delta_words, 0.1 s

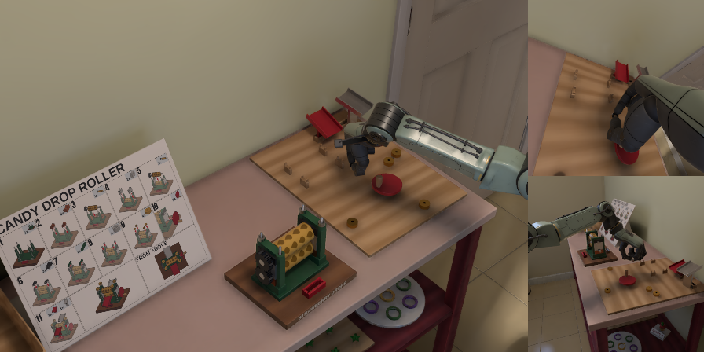R 220 1271 1496, 0 100 1, -15 -1 99, 1, tips 22 41 129, 24 69 131, 8 54 76, -13 52 67. Base. Camera 1358, 0 66 75, 100 0 0

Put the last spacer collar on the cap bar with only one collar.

R left 23 up 19 near 42 ccw 1 close 1t501511495i502489494m500500500r500500500 B500500500
